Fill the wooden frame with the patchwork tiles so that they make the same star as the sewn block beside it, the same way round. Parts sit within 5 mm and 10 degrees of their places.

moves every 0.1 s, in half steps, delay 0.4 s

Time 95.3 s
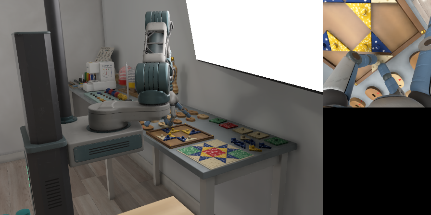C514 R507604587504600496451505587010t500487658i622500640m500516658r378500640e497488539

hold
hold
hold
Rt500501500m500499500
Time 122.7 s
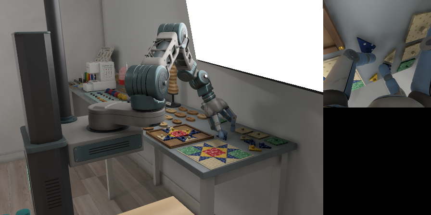C514 R571604555547586481580449468017t500482658i624500638m500518657r376500638e511500526

R500490498505466517500
R496490501505454526500
R493490504504444532500
R489494506501438535500
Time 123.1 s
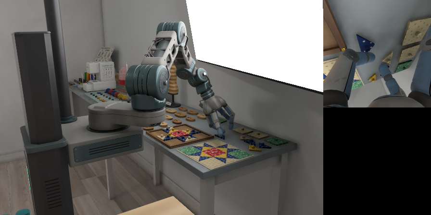C514 R571602555546588485583452473018t500481658i624500638m500518657r376500638e510497523

R489496506497436535500e532500463
R489498508494438534500
R493500505493450528500
R495500507494460522500
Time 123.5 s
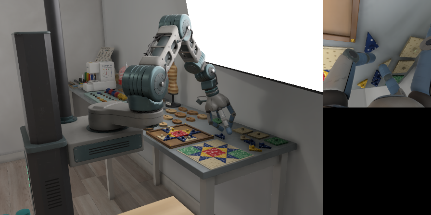C514 R569600556529596502595471508017t500482657i624500638m500518657r376500638e515492513

R497500505494476513500
hold
hold
hold
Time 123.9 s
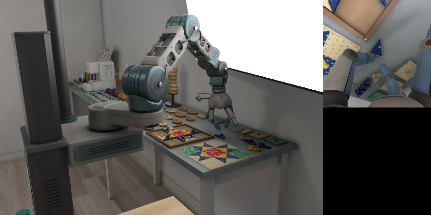C514 R566600558508600504589491545017t500482657i624500638m500518657r376500638e521494511

R500518498500498500500
R498536498
R498538500500498500500
R500530500
